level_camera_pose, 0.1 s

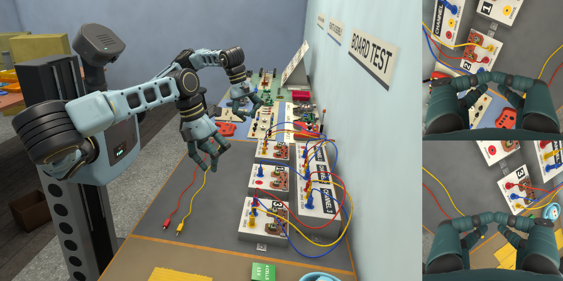R -1 387 681, 33 94 -7, 69 -29 -67, 0, tips 19 -4 109, 19 8 109, -19 17 131, -19 -17 131. L 134 387 1014, 30 94 -16, -95 27 -19, 0, tips 19 4 109, 19 -8 109, -19 -16 131, -19 17 131. Base. Camera 539, -1 43 90, 100 1 0
R500597420533594493569471433000t500500500i500500500m500500500r500500500 L534597503530594484405527481000t500500500i500500500m500500500r500500500 B500500500

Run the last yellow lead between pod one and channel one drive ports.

R493601413520597485579475443000t500501498i500497498 L526601510522597499403522496000t500499499i500503499r500501499
